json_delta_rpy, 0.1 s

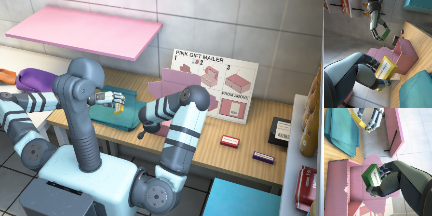R 524 -26 984, 62 -20 -76, 67 63 38, 44, tips 14 12 104, 17 69 105, 4 69 106, -10 65 102. L 551 190 955, 58 -41 -70, -12 81 -57, 40, tips 13 -9 105, 17 -61 106, 4 -61 105, -10 -60 102. Base. Camera -437 -436 1920, 70 29 -65, 36 -93 -3

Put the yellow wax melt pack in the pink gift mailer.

{"right": {"position": {"x": 8.4, "y": -0.7, "z": -5.2}, "rotation": {"roll": -1.1, "pitch": 1.6, "yaw": 3.4}, "grip": 0.36}, "left": {"position": {"x": 0.2, "y": -0.7, "z": 0.0}, "grip": 0.31}}
